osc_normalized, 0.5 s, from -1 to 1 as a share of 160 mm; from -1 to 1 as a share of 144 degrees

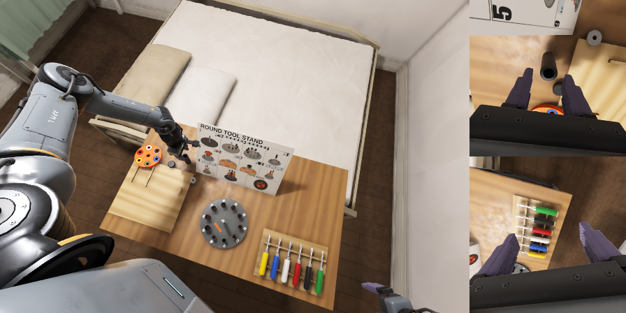R 300 -400 318, 0 0 -100, -71 -71 0, 94. L 341 453 116, 0 -1 -100, -94 -35 0, 46. Base. Camera 204 34 1014, 29 22 -93, 61 -79 0

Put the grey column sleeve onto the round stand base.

[0.000, 0.000, 0.000, 0.000, 0.000, 0.000, -1.00, -0.007, -0.004, -0.134, 0.001, 0.001, 0.004, 0.03, 0.000, 0.000, 0.000]
